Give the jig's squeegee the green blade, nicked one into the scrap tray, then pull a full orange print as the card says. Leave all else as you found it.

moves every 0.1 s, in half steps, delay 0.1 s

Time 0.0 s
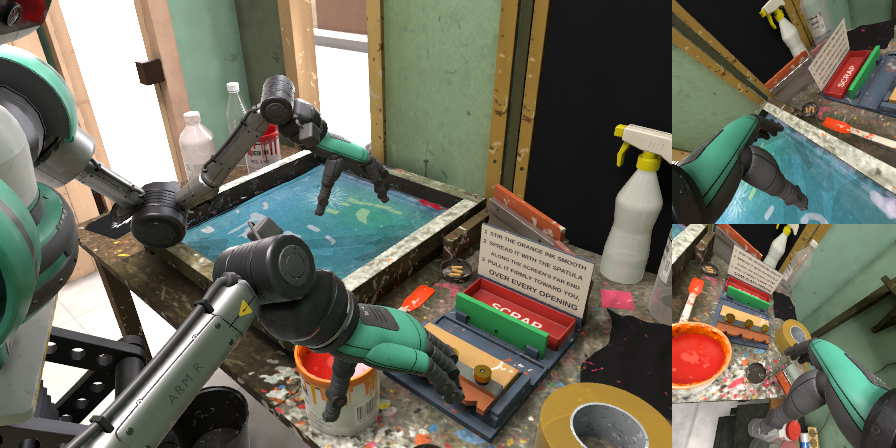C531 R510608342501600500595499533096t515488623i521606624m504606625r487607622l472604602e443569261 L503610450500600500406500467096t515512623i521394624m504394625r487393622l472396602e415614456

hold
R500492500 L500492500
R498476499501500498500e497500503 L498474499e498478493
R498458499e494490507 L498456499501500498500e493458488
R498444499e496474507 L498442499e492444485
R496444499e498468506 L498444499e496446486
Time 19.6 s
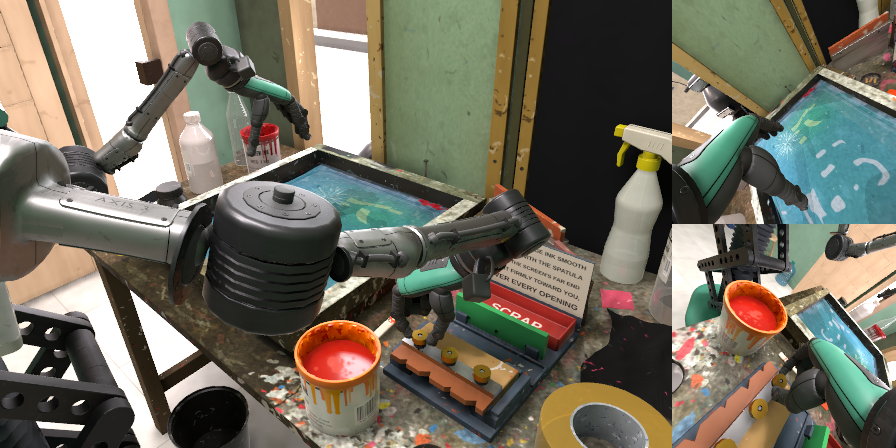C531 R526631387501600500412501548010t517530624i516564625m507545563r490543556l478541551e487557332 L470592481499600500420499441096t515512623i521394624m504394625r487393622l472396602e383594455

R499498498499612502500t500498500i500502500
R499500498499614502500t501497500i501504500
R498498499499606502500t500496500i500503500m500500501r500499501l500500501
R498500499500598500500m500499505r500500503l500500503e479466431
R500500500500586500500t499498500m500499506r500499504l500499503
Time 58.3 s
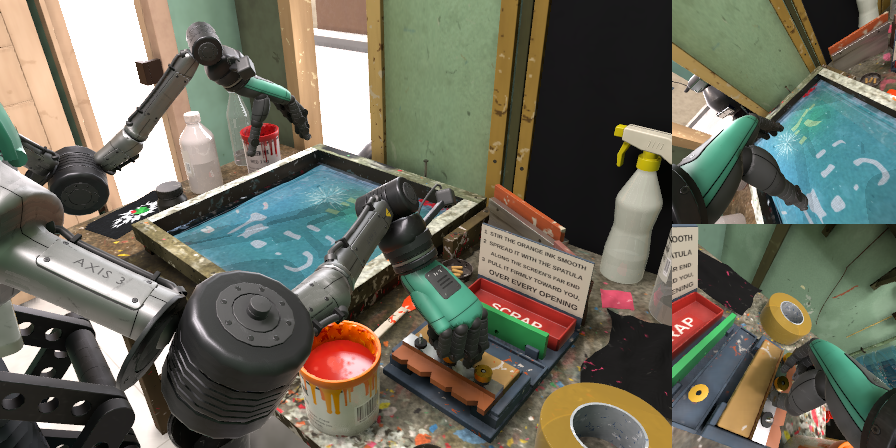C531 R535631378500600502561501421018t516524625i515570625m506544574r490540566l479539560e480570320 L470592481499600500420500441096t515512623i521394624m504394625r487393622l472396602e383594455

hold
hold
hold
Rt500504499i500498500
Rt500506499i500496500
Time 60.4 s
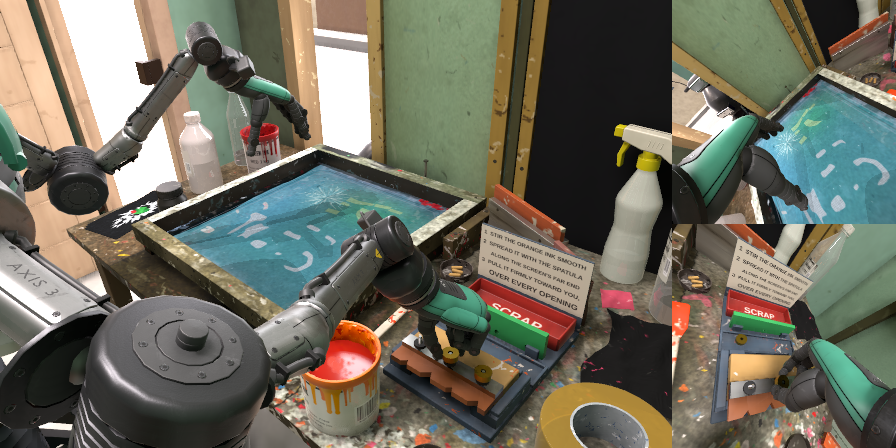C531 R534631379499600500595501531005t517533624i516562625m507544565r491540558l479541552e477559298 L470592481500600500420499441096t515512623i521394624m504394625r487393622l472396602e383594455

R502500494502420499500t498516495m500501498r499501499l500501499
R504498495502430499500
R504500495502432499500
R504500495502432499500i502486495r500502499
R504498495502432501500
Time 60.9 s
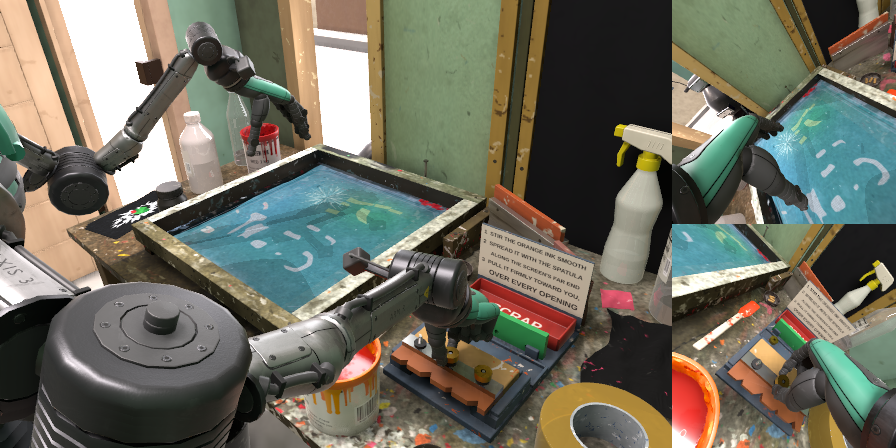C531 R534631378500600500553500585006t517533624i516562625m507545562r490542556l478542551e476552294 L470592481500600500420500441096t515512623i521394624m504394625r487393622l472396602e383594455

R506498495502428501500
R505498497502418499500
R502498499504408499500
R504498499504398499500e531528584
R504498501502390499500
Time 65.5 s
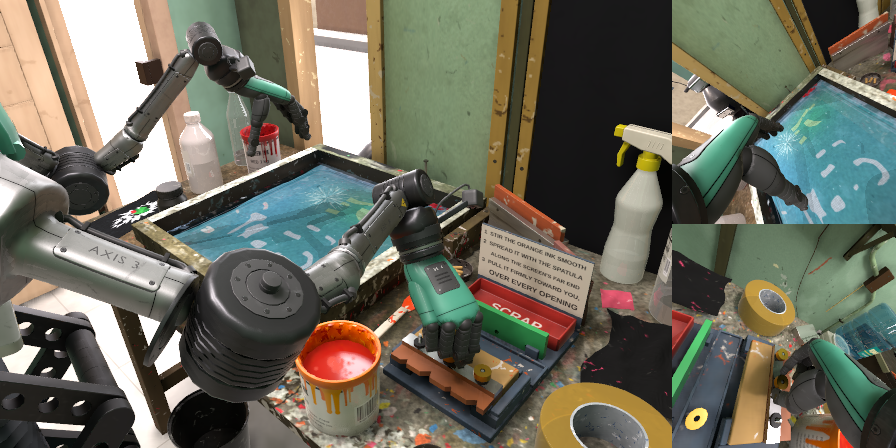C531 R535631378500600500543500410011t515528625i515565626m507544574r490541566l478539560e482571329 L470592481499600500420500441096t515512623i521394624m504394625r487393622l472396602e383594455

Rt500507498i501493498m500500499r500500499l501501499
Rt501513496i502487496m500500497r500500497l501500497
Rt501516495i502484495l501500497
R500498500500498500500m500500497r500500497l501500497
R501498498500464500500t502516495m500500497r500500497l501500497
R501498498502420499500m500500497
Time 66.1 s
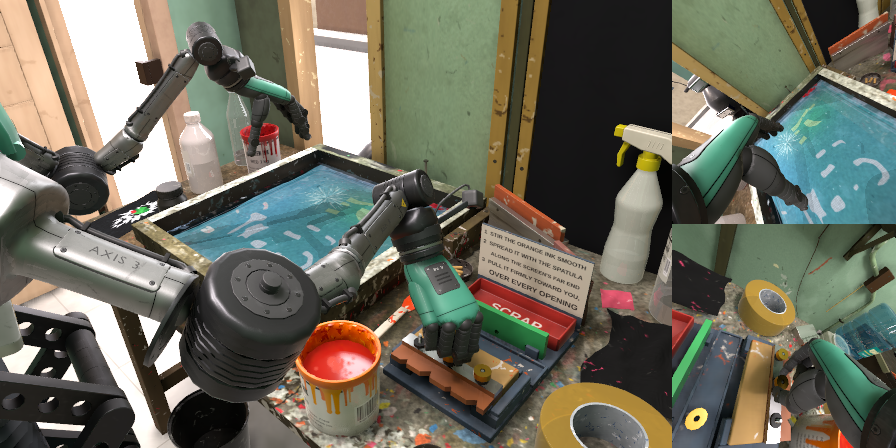C531 R535631378500600500543500410007t515531624i515562625m507544571r490541562l479539556e482571329 L470592481499600500420499441096t515512623i521394624m504394625r487393622l472396602e383594455

R501498498502394499500m500500497r500500497l500500498e495466403
R499498498502386499500m500500497l500500498
R499498498502386499500t501516495m500500497r500501497
R499500498502386499500
R499500498502386499500t499516495m500500497l500501499
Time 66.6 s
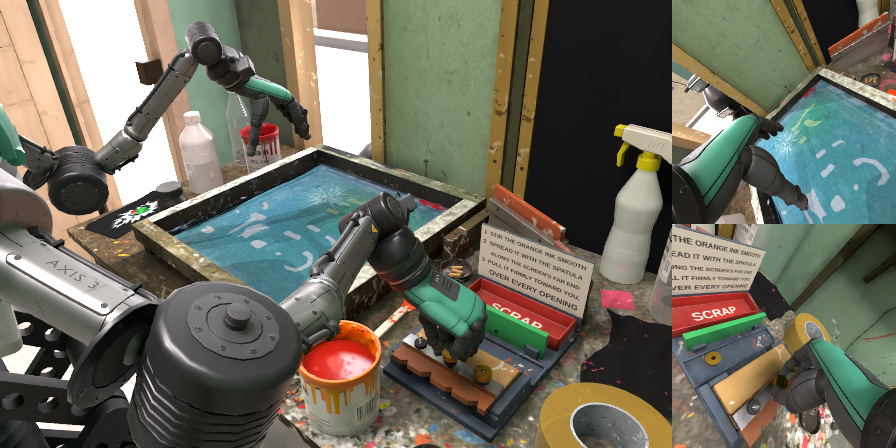C531 R535631378499600500597501476007t517530624i515561625m507544566r491541558l479539553e480563307 L470592481500600500420499441096t515512623i521394624m504394625r487393622l472396602e383594455

R499500498502386501500r499501499e484448441
R499500496502398501500
R499500496502416499500
R499500496502428499500m500501499r500501499l500501499
R499500496502432501500
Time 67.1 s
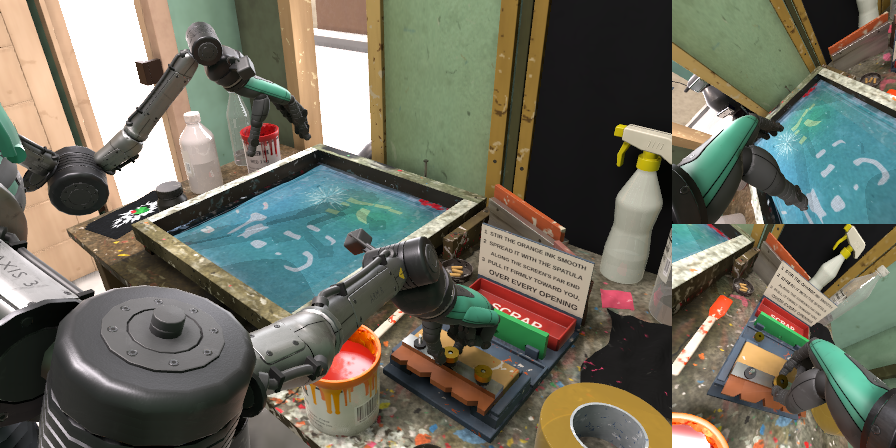C531 R534631378499600499577501563007t517531624i515562625m507544563r490542557l479540552e476553294 L470592481499600500420499441096t515512623i521394624m504394625r487393622l472396602e383594455

R499500496502434501500
R499498496504434501500
R501498496502432501500
R501500496502422499500t499513496l500501500e517518534
R501498498504412499500
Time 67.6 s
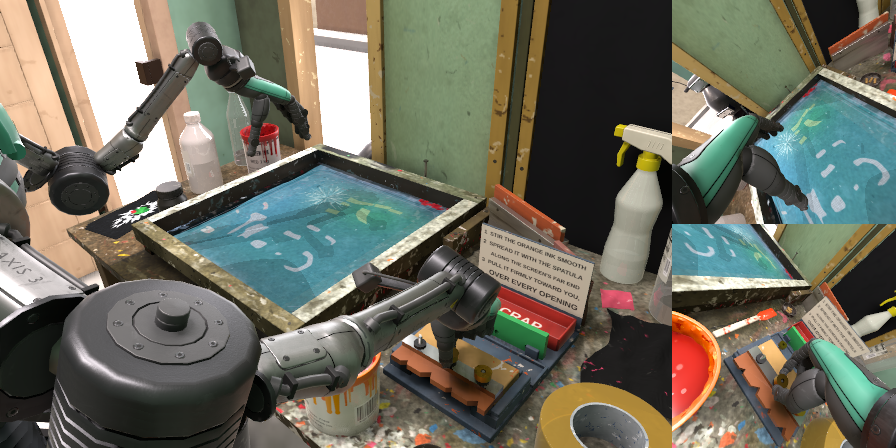C531 R534631377500600499528501596007t516533624i515563625m507545562r490543556l478541551e477553296 L470592481499600500420499441096t515512623i521394624m504394625r487393622l472396602e383594455

R501498498504400501500
R501498498502392501500i503483494
R500498500502388499500
R500498500501386498500
R500498500500412500500
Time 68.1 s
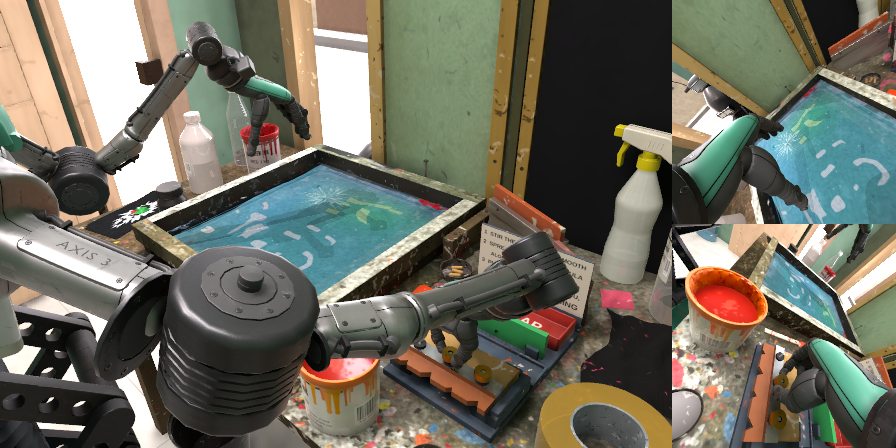C531 R534631377500600501443500582007t516533624i515563625m507545562r490543556l478542551e484560316 L470592481499600500420500441096t515512623i521394624m504394625r487393622l472396602e383594455

R498496501499458502500
hold
R498498499
hold
Ri503484495
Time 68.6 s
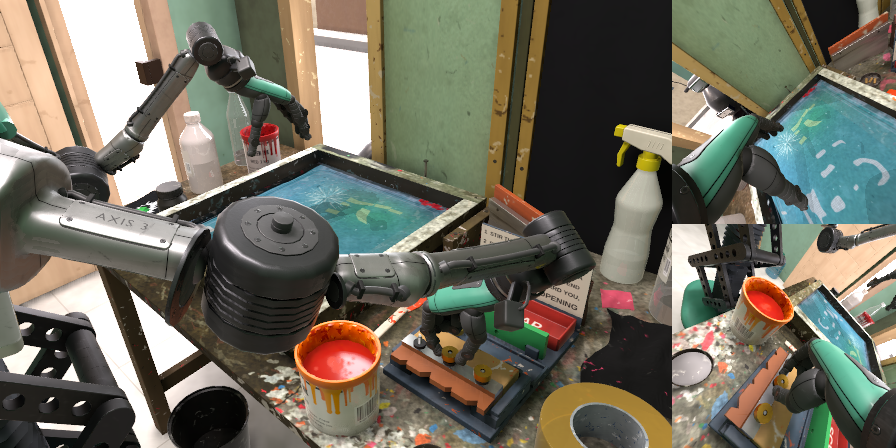C531 R534631377500600501416499554007t515532624i515563625m507545562r490543556l478542551e486560332 L470592481499600500420500441096t515512623i521394624m504394625r487393622l472396602e383594455

R500498500500496500500t500506498i501492498
R500496500500494500500t501500500i499500500
R500498500500524500500t500499500i500501500e499494466
R500498500498570499500t500499500i500502500
R499498498498604501500t499498500i500502500
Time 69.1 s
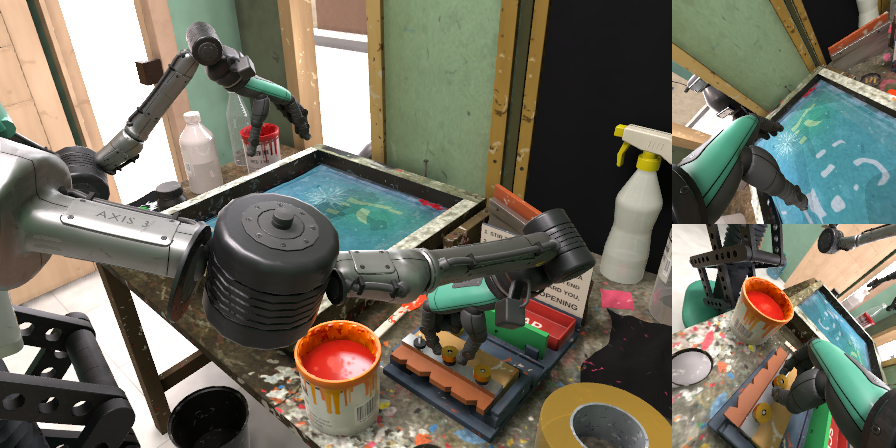C531 R534631377500600500418500558010t516530624i515564625m507545562r490543556l478542551e487560330 L470592481499600500420499441096t515512623i521394624m504394625r487393622l472396602e383594455

R499498498499614502500t500497500i500503500
R499498498501612502500t500496500i500503500
R500498500500606500500i500502499e470464410
R500500500500596500500t500499500
R499500502500582500500t500499500i500499500m500500501r500500501l500500501
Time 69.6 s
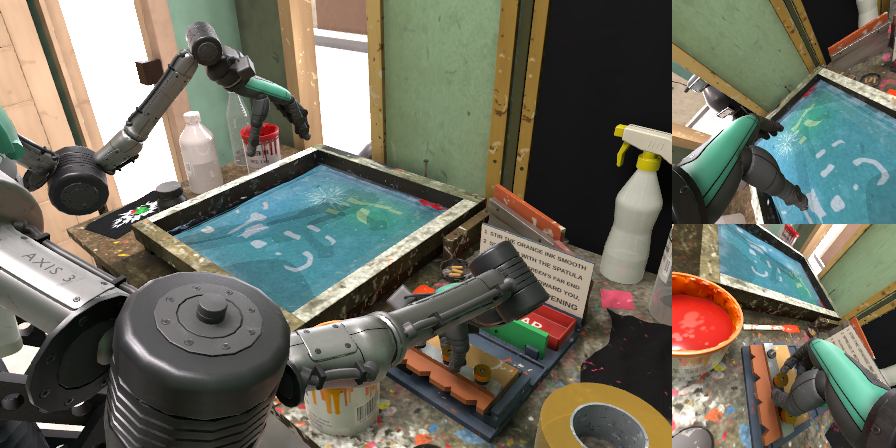C531 R534631377500600499499501600016t515526624i515569625m507545562r490543556l478542551e479556301 L470592481499600500420499441096t515512623i521394624m504394625r487393622l472396602e383594455

R498500501500572500500m500499504r500499502l501498502
R499498502500568500500t500499500i500500501m500499506r500499504l500499503
R499498502500568500500t500499500i500501500m499500506l501498505
R501500502500568500500t500499500m499500506r500497504
R504500501500570500500m500499505r500499505l500500503
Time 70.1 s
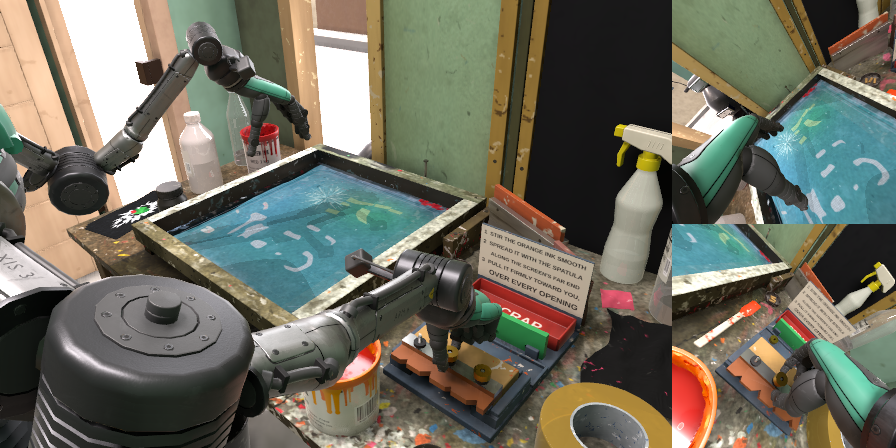C531 R534631377499600500561501579016t515525624i515569626m507544568r490542560l478540554e476551293 L470592481499600500420499441096t515512623i521394624m504394625r487393622l472396602e383594455

R504500501500578500500t500499500m500499504r500499505l500500502
R504498501498596499500m500500502r500501503l500500502
R503498503498610499500m500500502r500500502
R503498503498616499500
R502500501498616501500
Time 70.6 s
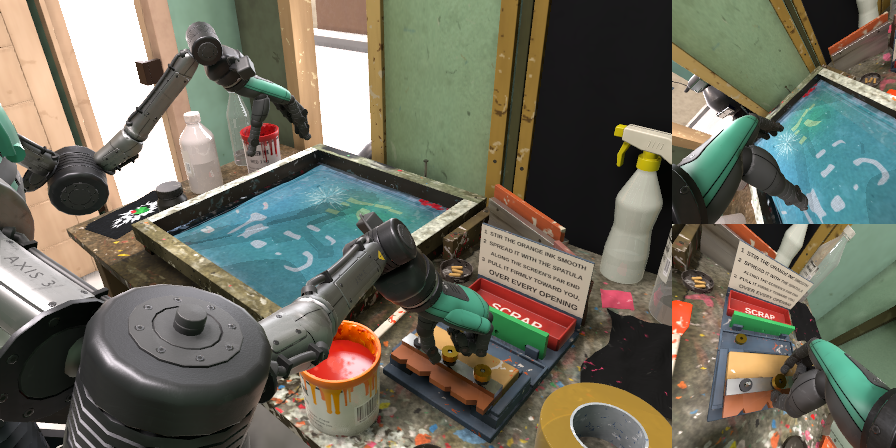C531 R535630378499600501599501514017t515524624i515570625m506543573r490540566l478540559e478557299 L470592481499600500420500441096t515512623i521394624m504394625r487393622l472396602e383594455

R500500500498616501500l501499501
R499500502496616501500e517538603
R499500502495616503500
R498500501497594503500
R496500501499552504500
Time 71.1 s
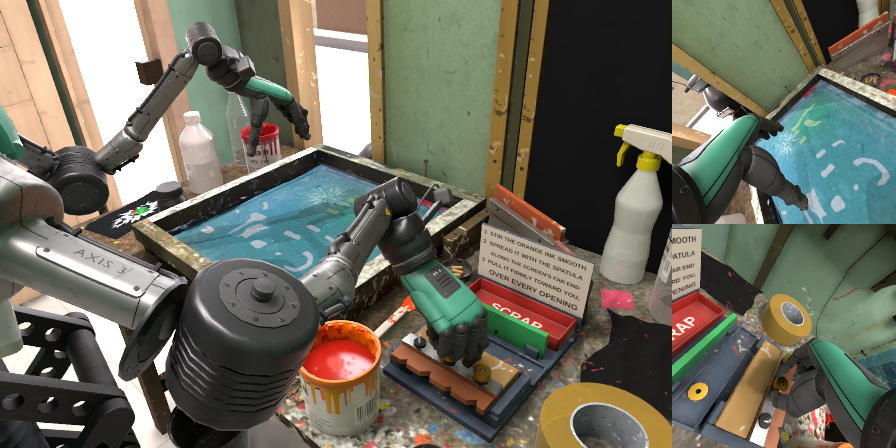C531 R535630378501600501562500422017t515524624i515570625m507543574r490540566l479539560e482568322 L470592481499600500420500441096t515512623i521394624m504394625r487393622l472396602e383594455

R496500499
hold
hold
R499500502t500504500i500496500
hold
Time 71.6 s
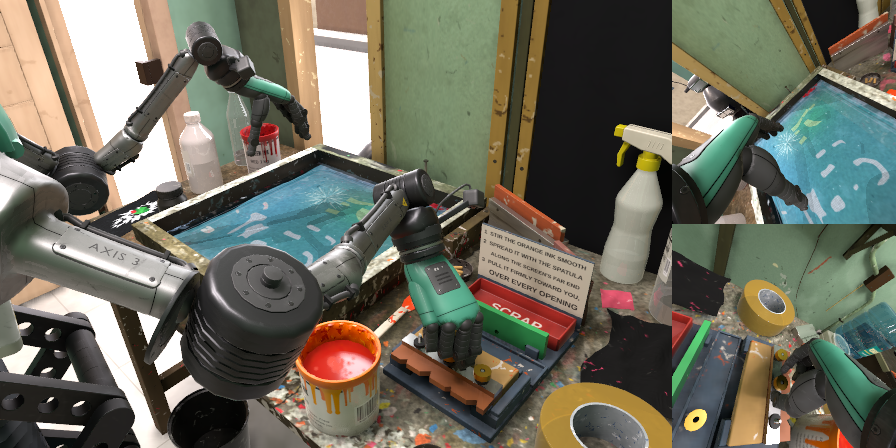C531 R535630378500600501543501410017t515524624i515570625m507543574r490540566l479539560e482569328 L470592481500600500420500441096t515512623i521394624m504394625r487393622l472396602e383594455

Ri500496500
Rt500503500i500496500
Rt500503500i500496500
hold
Ri500497499
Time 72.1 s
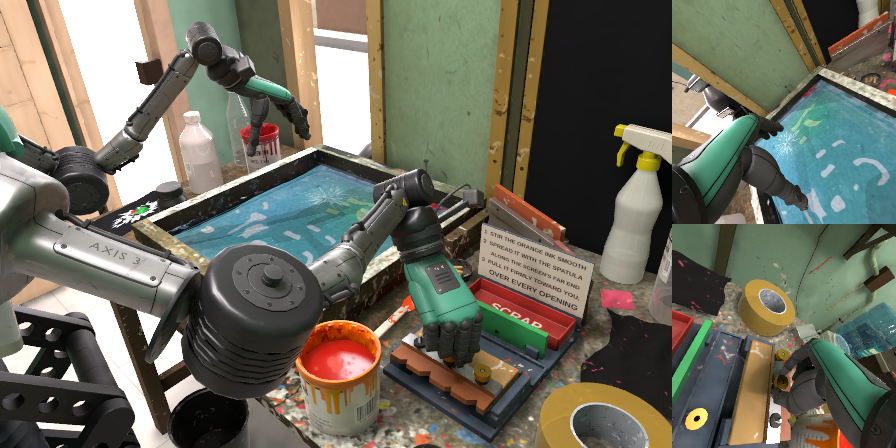C531 R535631378499600501543501410009t515529624i515564626m507543574r490540566l479539560e482569329 L470592481499600500420500441096t515512623i521394624m504394625r487393622l472396602e383594455

Rt500507498i501491497m500500498r500500498l500501498
Rt501510497i502489496m500500497r500500497l501500497
Rt501510497m500500497r500500497l501500497
R500498500500480500500t501511497i502489497m500500497r500500497l501500497
R500498500501436498500m500500497r500500497
R499498498501402498500t501508498i501491498m500500497r500500497l500500498e497470412
R497498495501388498500t500506499i500495499m500500497r500500497l500500498
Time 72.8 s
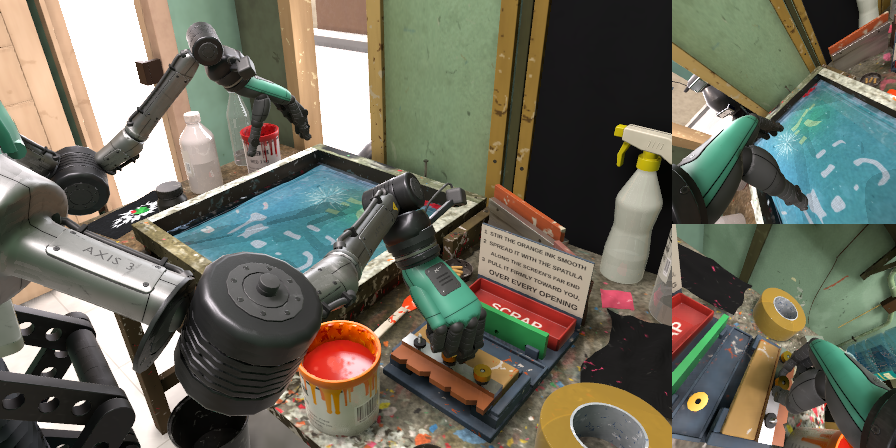C531 R535631379500600500567501426006t516531624i516561625m507543569r490540561l479539555e482568324 L470592481499600500420499441096t515512623i521394624m504394625r487393622l472396602e383594455

R499498496502386499500t499508498i500493498m500500497l500500498
R499500498502386499500t499510497i501491497m500500497r500501497l500501498
R499500496502386499500t499512496i502490496m500500497
R500500494502388499500t499514496i502488496l500501499
R500500494502396501500t498516495i502487496m500501498r499501499l500501499e487452452
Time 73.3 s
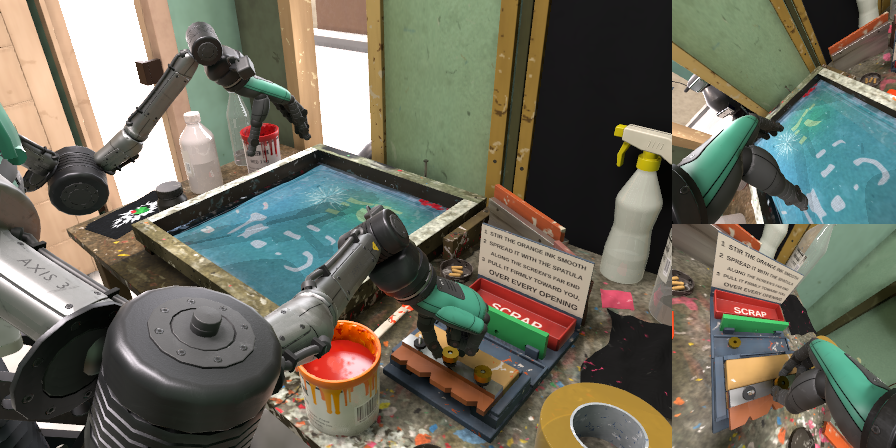C531 R534631379499600500598501519006t517531624i516561624m507543565r491540558l479540552e478558300 L470592481500600500420499441096t515512623i521394624m504394625r487393622l472396602e383594455

R500498494502412501500t498515495
R502498492502426499500i502486495m500501499r500501499l500501499
R502500492502432499500r500501499
R502500492502434499500
R504500493502436501500
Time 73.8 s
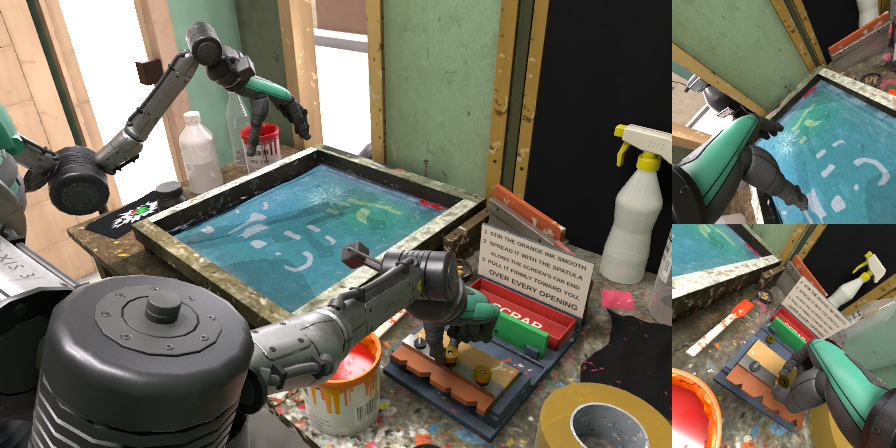C531 R534631378499600500560501580006t517532623i515562625m507545563r490542556l478542551e476551294 L470592481500600500420500441096t515512623i521394624m504394625r487393622l472396602e383594455

R504498495502436501500t497512496i503485495r500502499
R504498495502430499500
R504498495502418499500
R505498497502406499500e524526561
R505498497502396499500
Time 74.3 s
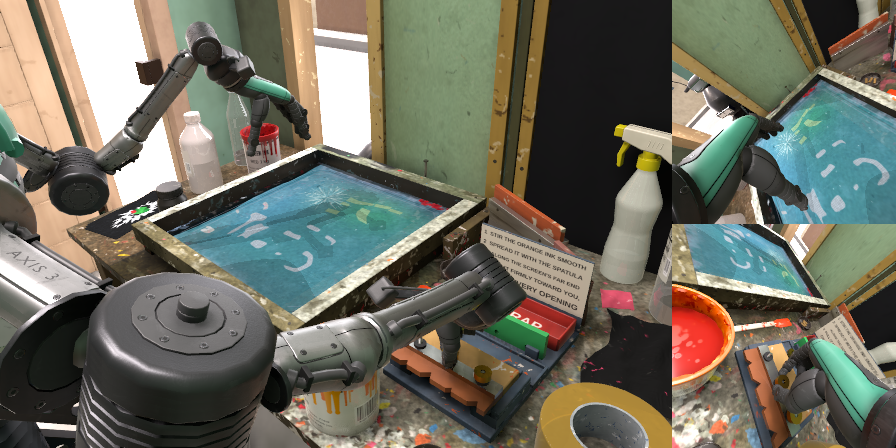C531 R533631377500600500499500600006t516533623i517562625m507545563r490543555l478542551e479554299 L470592481500600500420500441096t515512623i521394624m504394625r487393622l472396602e383594455

R504498499502390499500
R504498499502386501500
R504498501502392501500
R501496502500432500500
R499496504500472500500
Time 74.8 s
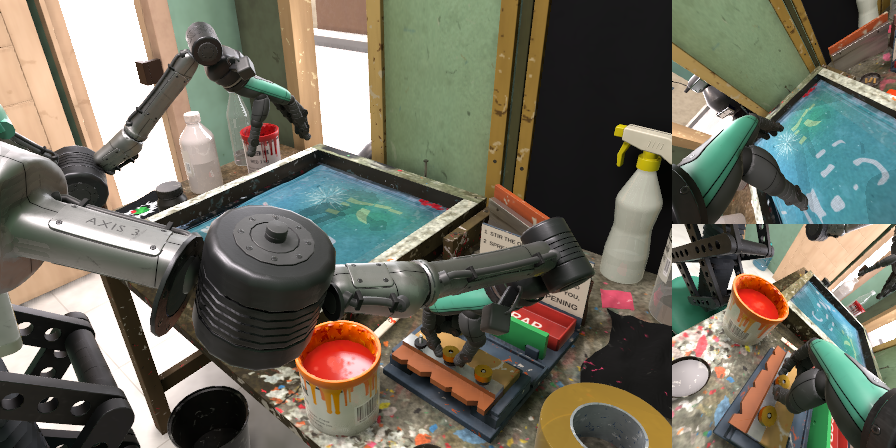C531 R534631377500600501419499558006t516532623i517561625m507545563r490543555l478542551e486560327 L470592481499600500420500441096t515512623i521394624m504394625r487393622l472396602e383594455

hold
hold
R499496502498498499500t500510497i501489496
R499496502498504499500t500503499i500496499
R499498502500542500500t500499500i500501500e497496439
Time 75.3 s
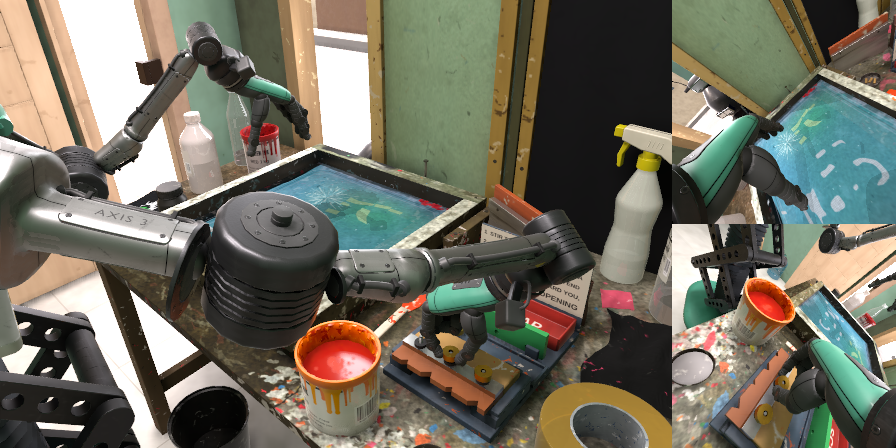C531 R534631377500600500415500553006t516532623i517561625m507545563r490543555l478542551e487560332 L470592481499600500420500441096t515512623i521394624m504394625r487393622l472396602e383594455

R500498500499586502500t500499500
R501498498499610502500t499499500i500502500
R501498498499614502500t500498500i500502500
R500498500499608502500t500497500i500503500
R502498501500602500500t500497500i500502500e473462421
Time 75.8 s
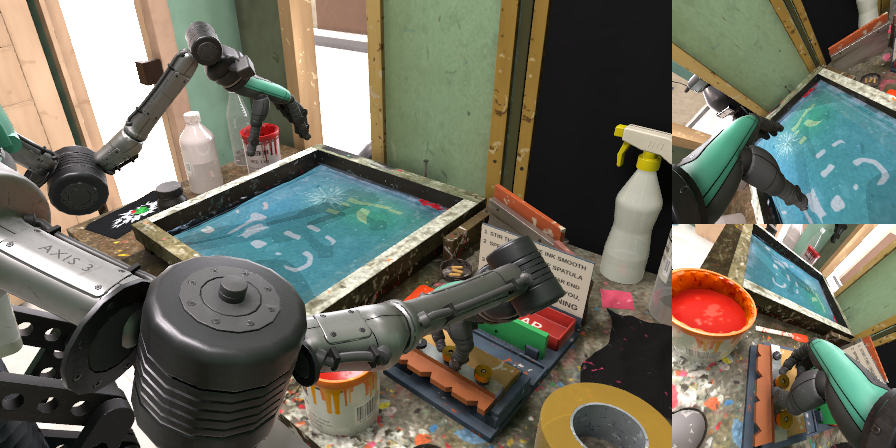C531 R534631377500600499479501598011t516529624i517566625m507545563r490543555l478542551e482558308 L470592481500600500420500441096t515512623i521394624m504394625r487393622l472396602e383594455

R500500500500590500500
R500500500500578500500
R500500500500568500500
R502500501500566500500i500499499
R502500501500566500500
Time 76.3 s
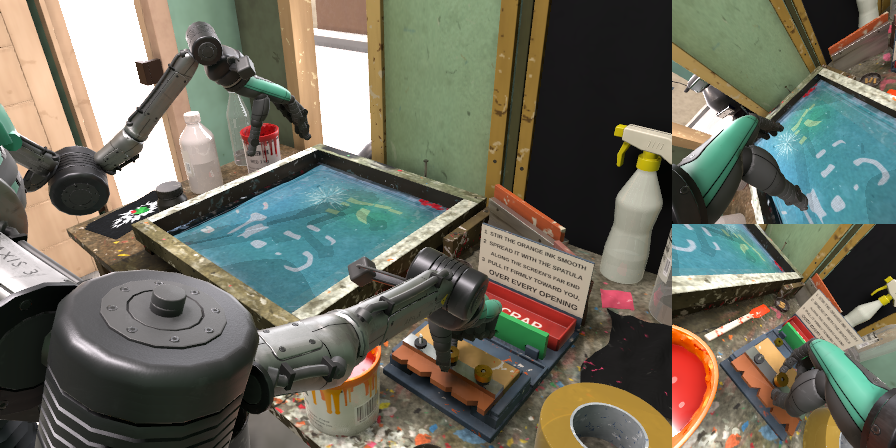C531 R534631377500600500549500587015t516527624i517568625m507545563r490543555l478542551e477550294 L470592481499600500420500441096t515512623i521394624m504394625r487393622l472396602e383594455

R502500501500568500500
R501498502498570499500
R503498503498584501500i500499500
R504500501498602499500
R504498501498614499500i500500501m500500501
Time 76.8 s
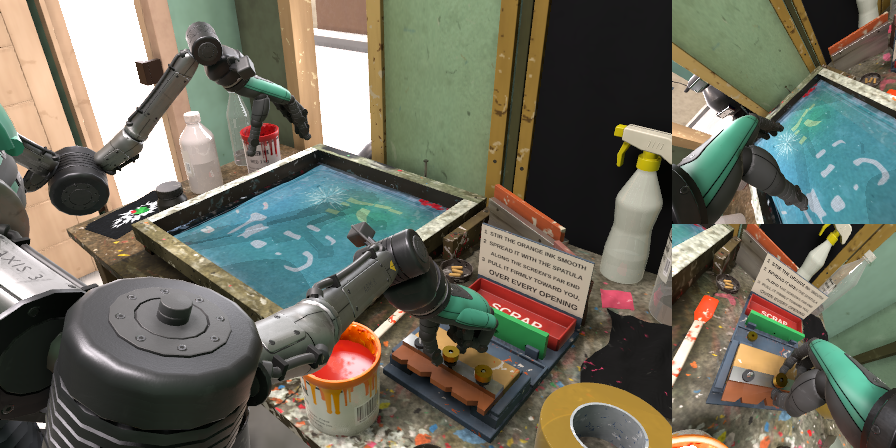C531 R534630378499600500593501537014t516527624i517567625m507545563r490543555l478542551e477552295 L470592481499600500420500441096t515512623i521394624m504394625r487393622l472396602e383594455

R503498503498616499500t500499501i499502501m500499505r500499502l500499501
R501500502498616501500t500498500m500500506r500498506l501498505
R499502502498616501500i499502500m499500506r500498504l500498504
R499500502498616501500t499498500m499500506r500498506e516536603
R498500501497614503500m500500502r500499505l500500502
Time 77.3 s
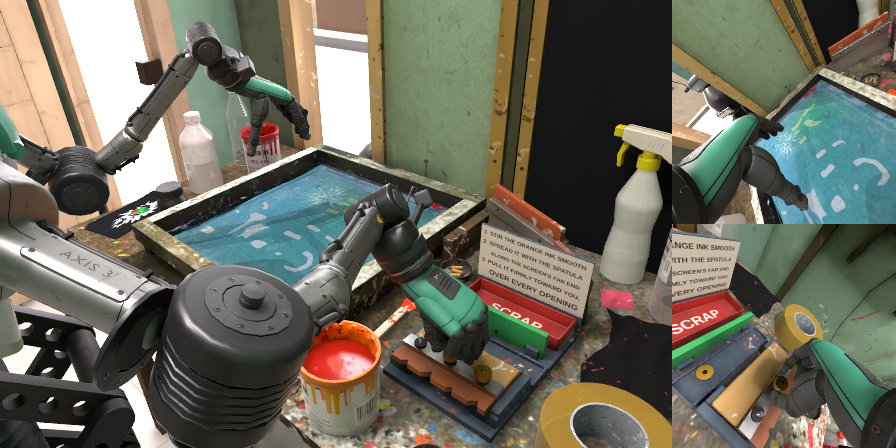C531 R535630378500600502579501439017t515525624i516569626m506544570r490541560l478540555e482564313 L470592481499600500420500441096t515512623i521394624m504394625r487393622l472396602e383594455

R498500501497582503500m500500502
R496502501497538503500m500500502
Rr500500501l500500502
Rr500500501
Ri499499500m500500501l501499503
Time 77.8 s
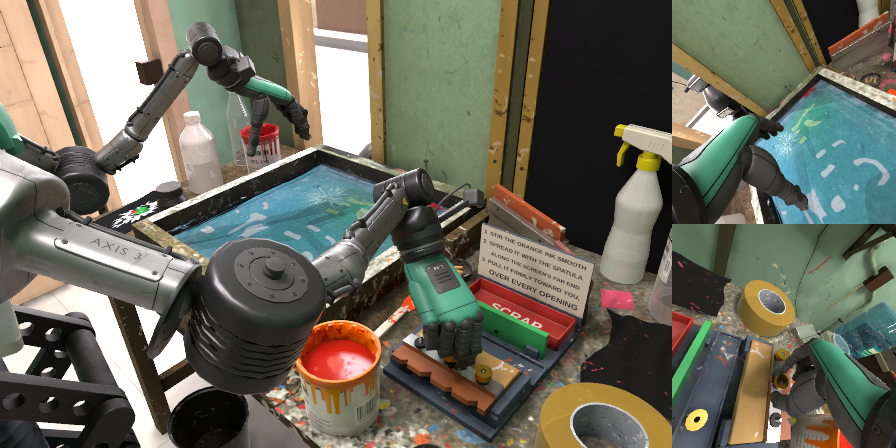C531 R535630378500600500543501409018t515523624i516570626m506544574r490540565l478540557e483568328 L470592481499600500420500441096t515512623i521394624m504394625r487393622l472396602e383594455

Rt500504500i499495500
hold
Rt500504500i500494500
Rt500504500
Ri500498499
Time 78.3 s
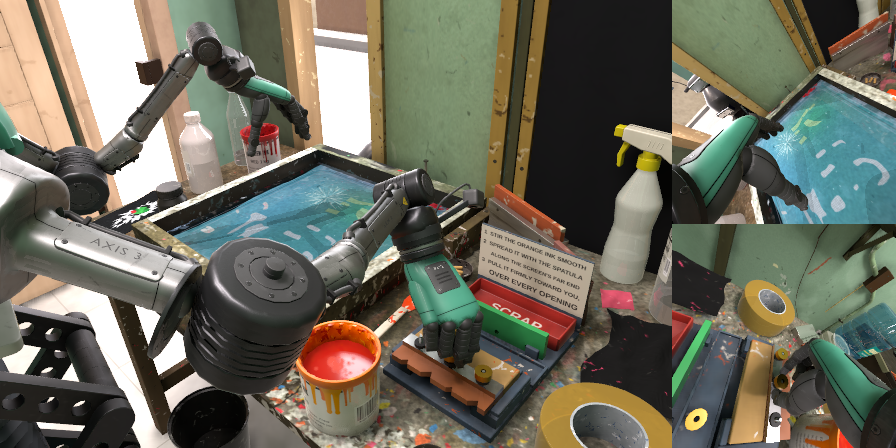C531 R535630378500600500543500410012t515528624i515565626m506544574r490540566l479539560e483568328 L470592481499600500420499441096t515512623i521394624m504394625r487393622l472396602e383594455

Rt500501500i500497499
Rt500504499i501492498m500500499l500501499
Rt501510497i502486496m500500497r500500497l500500498
Rt501515495i503481494l501500497
R499498502500498500500m500500497r500500497l501500497
R500498500500468500500m500500497r500500497
R500498500502424499500m500500497l500500497
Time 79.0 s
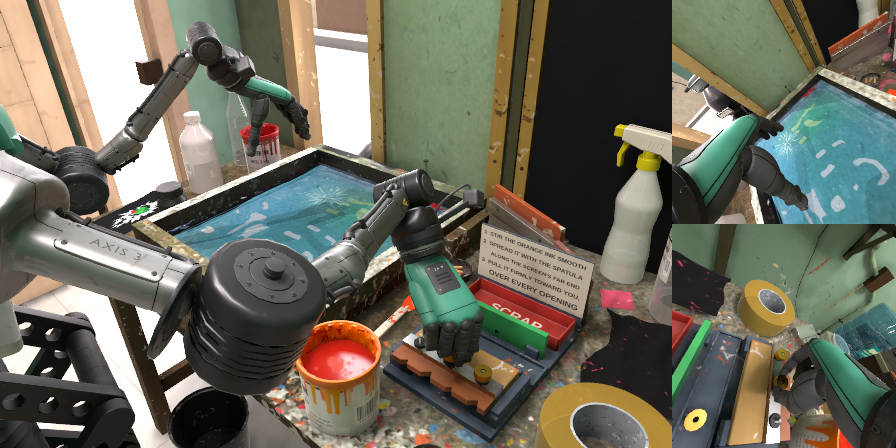C531 R535631378499600500543500410007t515531624i515562625m506544571r491540563l479539557e483568328 L470592481499600500420500441096t515512623i521394624m504394625r487393622l472396602e383594455

R501498498502396499500t502514496m500500497r500500497e494466407
R499498498502386499500t503515496m500500497l500500498
R499498498502386499500i503485495m500500497r499500497l500501498
R499498498502386499500
R499498498502388499500m500500497r500501498l500501498
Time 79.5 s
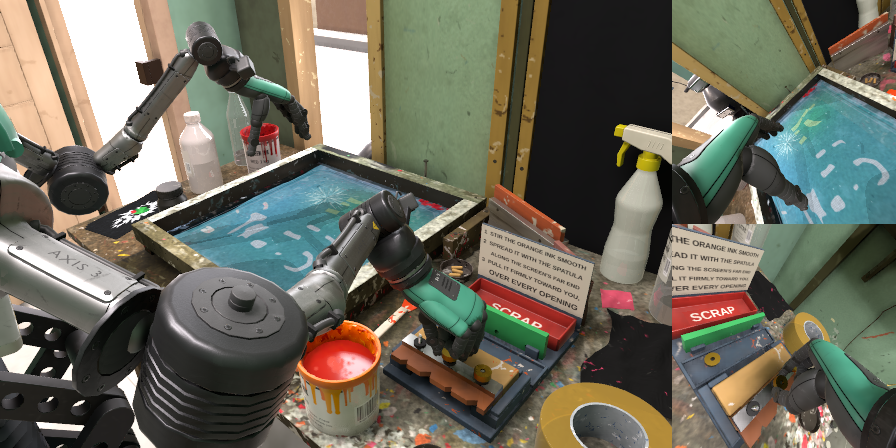C531 R535630378499600500597501474008t516530624i516561625m507544567r490540559l479539553e481560307 L470592481499600500420499441096t515512623i521394624m504394625r487393622l472396602e383594455

R499500498502390499500
R499500498502402499500e489458461
R499500496502418501500t500515495m500501499r499501499l500501499
R499500496502430501500
R499500496502434501500t500513496r499501499
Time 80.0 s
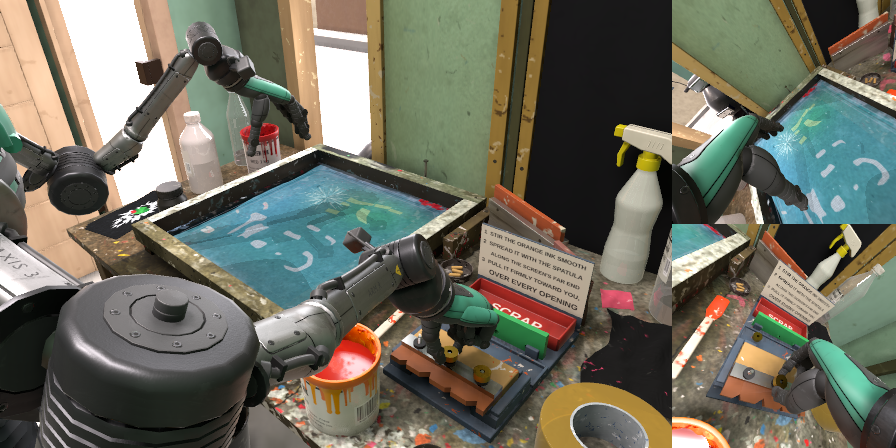C531 R534630378500600499579501561007t516531624i517562626m507544564r490541557l479541551e477551294 L470592481499600500420500441096t515512623i521394624m504394625r487393622l472396602e383594455

R500500494502436501500
R500500494502436501500
R499500496502438501500
R501500496502430501500
R501498496502416501500
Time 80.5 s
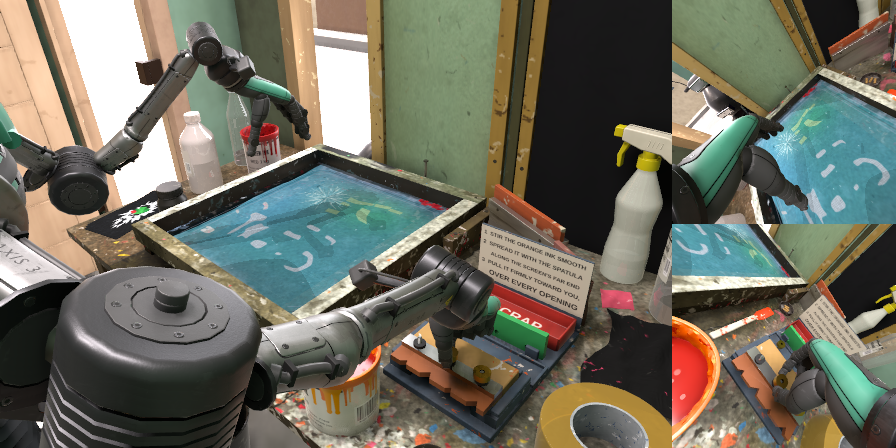C531 R534630377501600500533500594007t515531624i516562626m507545563r490542556l478541551e478551295 L470592481499600500420499441096t515512623i521394624m504394625r487393622l472396602e383594455

R499498496502404501500
R501498498502396501500
R501498498502390501500t502512496r500501500
R501500498502386501500
R501498498500398500500
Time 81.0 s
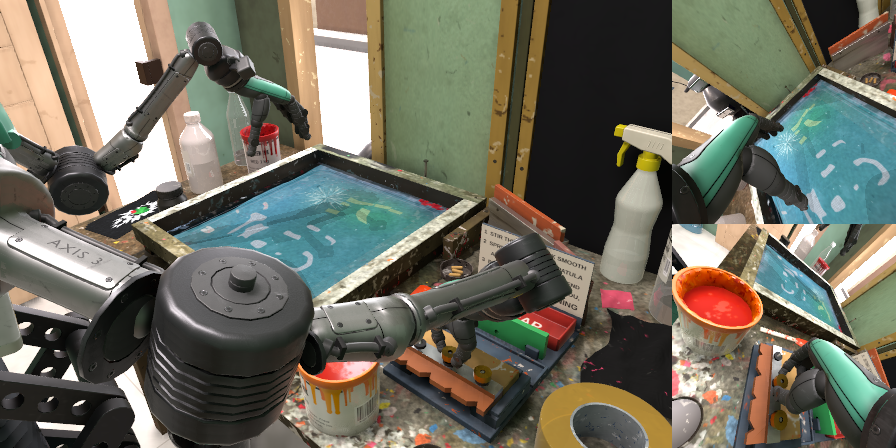C531 R534631377501600501450500586007t515532623i516563626m507545563r490542556l478541551e484559313 L470592481499600500420500441096t515512623i521394624m504394625r487393622l472396602e383594455

R498498499498440501500
Rt502513496i502482493
R499498498
hold
R499498498500498500500t501509498i501489497
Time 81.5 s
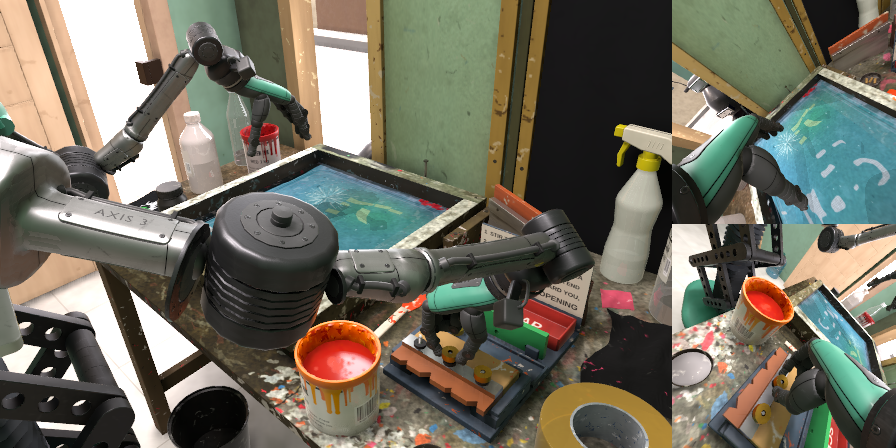C531 R534631377500600500416500554008t515531623i516562625m507545563r490543556l478541551e487560332 L470592481499600500420500441096t515512623i521394624m504394625r487393622l472396602e383594455

R500496500500496500500t501502500i501497500
R500496500500508500500t500499500i500501500
R500498500499552502500t500499500i500501500e494496429
R498498499498594501500t500498499i500501499
R497498497499612502500t500498500i500502500
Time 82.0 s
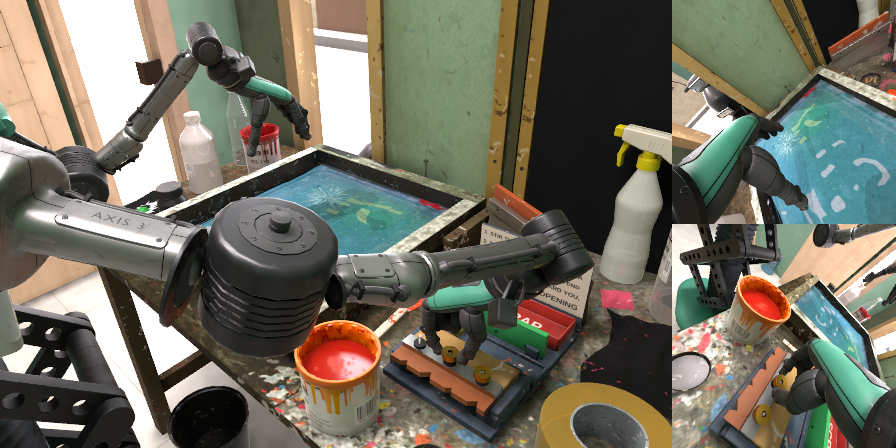C531 R534631377500600500424500565011t515529624i516564626m507545563r490543556l478541551e486559326 L470592481499600500420499441096t515512623i521394624m504394625r487393622l472396602e383594455

R498496499501614502500t500495500i500506500m500500502r500499502l500499501
R500496500501608502500t500496501i500506500m500499506r500499504l501498505e468468403
R499498502499600502500m500498508
R499500502500588500500i500501500m500499507r500499506
R499498502500574500500m500500505l500500502
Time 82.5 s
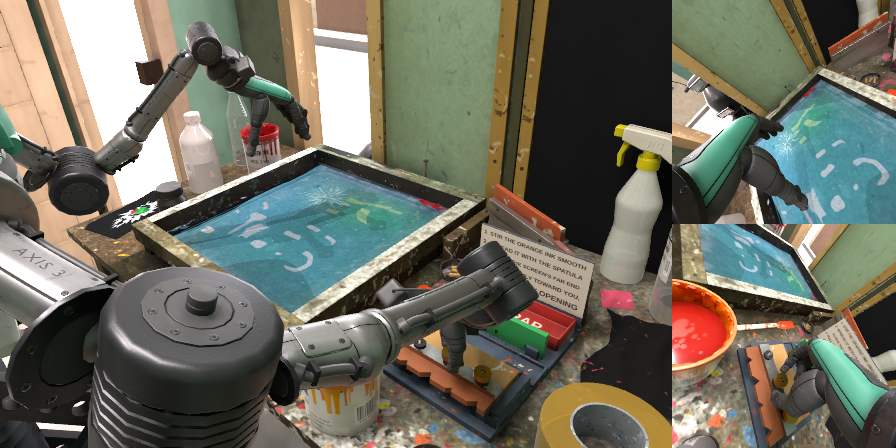C531 R534630377499600499509501600018t515524624i516571625m507544569r490542560l479539555e479554299 L470592481499600500420499441096t515512623i521394624m504394625r487393622l472396602e383594455

R499498502500566500500i499499500r500499505l500500502
R499500502500566500500r500500502
R501500502500568500500r500500502l500500502
R502498501500568500500
R504498501500572500500l501500502
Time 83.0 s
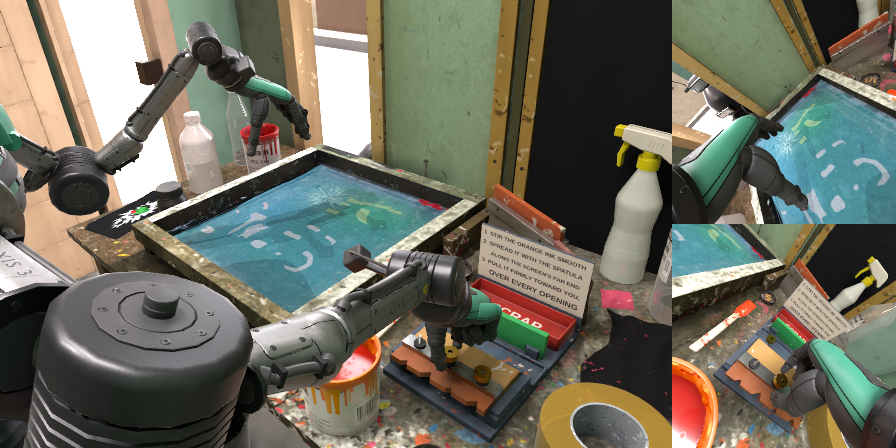C531 R534630377499600500566501575018t515524624i515570626m507544573r490540565l478539558e476550293 L470592481499600500420500441096t515512623i521394624m504394625r487393622l472396602e383594455

R504500501498588499500
R503498503498604499500m500500501
R503498503498614499500
R503498503498616501500
R502500501498616501500e523542590
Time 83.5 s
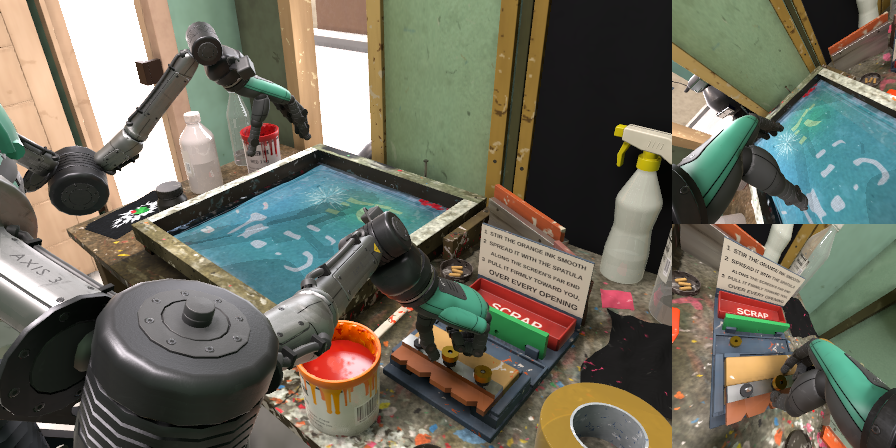C531 R535630378500600501600500503018t515524624i515570626m507544574r490540566l479539559e479557300 L470592481499600500420500441096t515512623i521394624m504394625r487393622l472396602e383594455

R500500500498616501500
R499498502495616503500
R498500501497610503500
R496500501497574503500
hold
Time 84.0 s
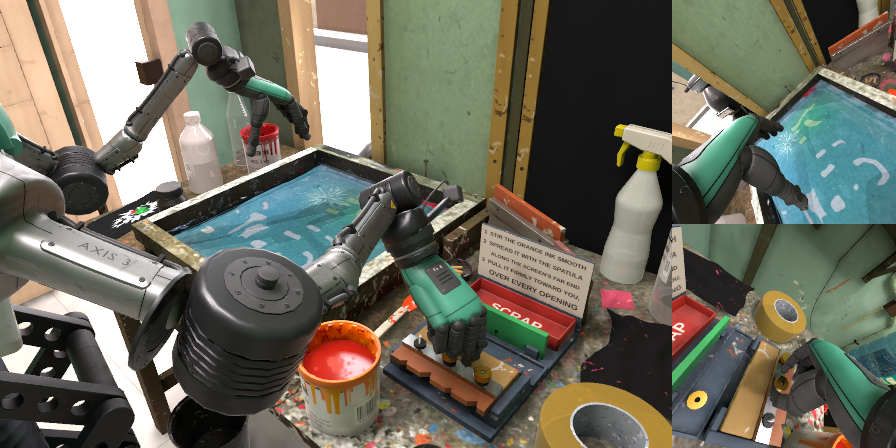C531 R535629378501600501555501416018t515524624i515570626m507544574r490540566l479539559e483567324 L470592481499600500420500441096t515512623i521394624m504394625r487393622l472396602e383594455

R498500499
hold
R500500500500500500500t500502500i500497500
Rt500505500i500494500
Rt500505500
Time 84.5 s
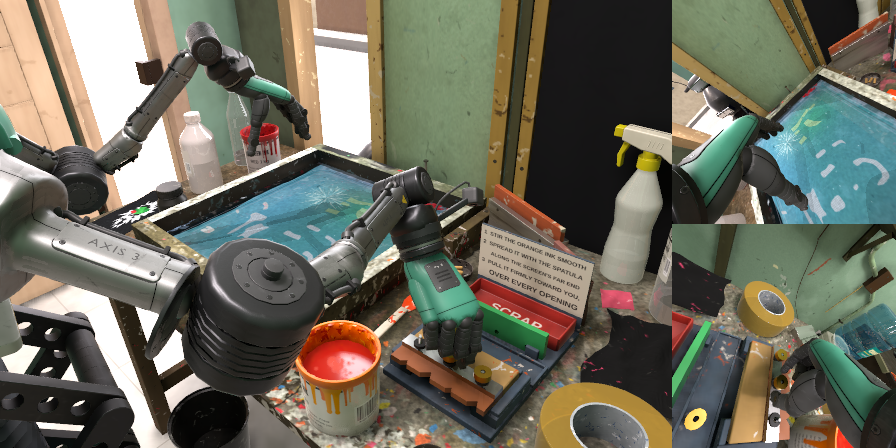C531 R535630378500600500543500410017t515524624i515570626m507544574r490540566l479539559e483568328 L470592481499600500420500441096t515512623i521394624m504394625r487393622l472396602e383594455

Rt500505500i501494500
Rt500501500i501497500
Rt500505499i501493498m500500499r500500499l500500499
Rt501510497i502488496m500500497r500500497l500500497
Rt500506498i500493498
R498498501500496500500t500507498i501493498m500500497r500500497l501500497e504492495
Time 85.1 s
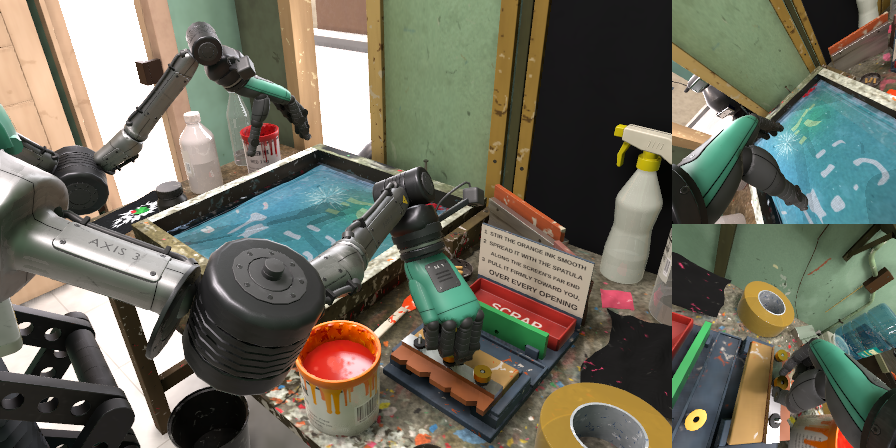C531 R535630378500600500543500410007t516531624i516562625m507544573r490540565l479539558e483568328 L470592481499600500420500441096t515512623i521394624m504394625r487393622l472396602e383594455

R500498500500456500500m500500497r500500497l501501498e503484461
R501498498501410498500i501492498m500500497r500500497l501501498
R499498496502384499500t500508498i501492498m500500497r500500497l500500498
R497498495502378499500t500510497i501491497m500500497r500500497l500500498
R497498495502376499500t499512497i501490497m500500497l500500498e480450400
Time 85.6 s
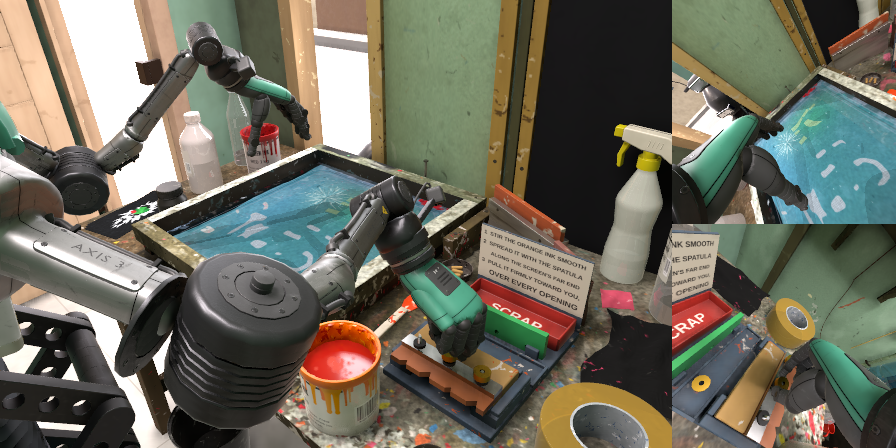C531 R535630379500600500583500444007t517531624i516561625m507544568r490540561l479540554e482564315 L470592481499600500420499441096t515512623i521394624m504394625r487393622l472396602e383594455

R497500495501376498500t499514496i502488496m500500497r500501497l500501498
R498498493502386499500t498516495i502487495m500500497
R500500494502398501500i502486495l500501499
R500500492502408501500m500501498r500501499l500501499e490466470
R502500492502420499500e495472482
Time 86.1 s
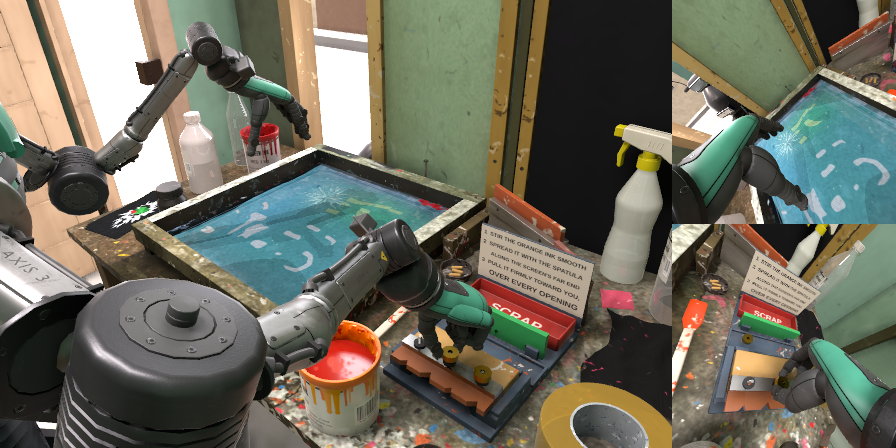C531 R534630379499600500590501543005t517532624i516561625m507544564r490541557l478541552e477553296 L470592481500600500420499441096t515512623i521394624m504394625r487393622l472396602e383594455

R503498490502430499500
R503498490502434499500r499501499
R504500493502434499500
R504500493502434499500
R506498493502432499500
